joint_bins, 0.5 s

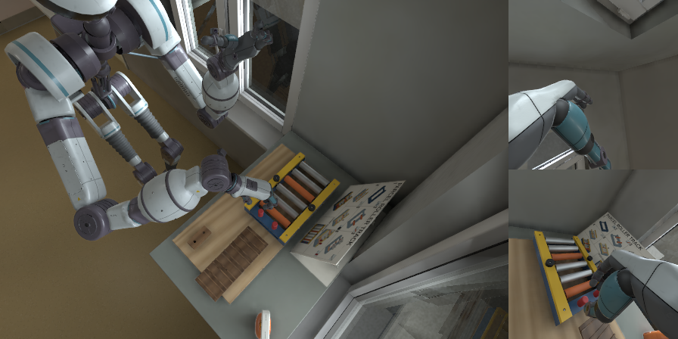R joints 79 26 -44 102 44 -80 17, 793 -13 959, 6 1 -100, 83 55 6, 37, tips 21 29 153, 29 86 154, 6 87 155. L joints 54 5 -5 138 11 -23 114, 586 127 1447, 18 -66 73, -78 -55 -30, 119, tips 21 14 152, 30 -130 154, 6 -130 154. Torso joints 437. Base. Camera 1029 -362 1937, -29 39 -87, 78 62 2

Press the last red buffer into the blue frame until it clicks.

108 153 139 192 101 145 147 91 128 128 128 128 128 128 128 127 128 128 128 128 127 128 129 128 255 128 128 128 128 128 128 128 128 128 128 128 128 128
